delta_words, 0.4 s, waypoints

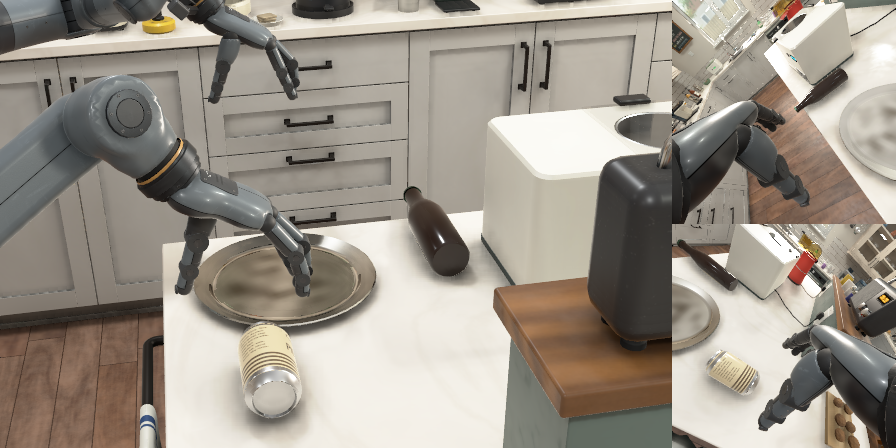R -112 488 833, 0 100 0, 98 0 18, 96, tips 17 -13 122, 29 106 124, 6 107 125, -18 107 121. L -139 463 1349, 0 100 0, -98 0 -18, 96, tips 17 13 122, 29 -106 123, 6 -107 125, -18 -107 121. Camera 681, -1 46 89, 100 3 0

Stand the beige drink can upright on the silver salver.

R right 2 down 9 away 14 tipnear 1 close 2t500504501i500496501m500495500r500495500
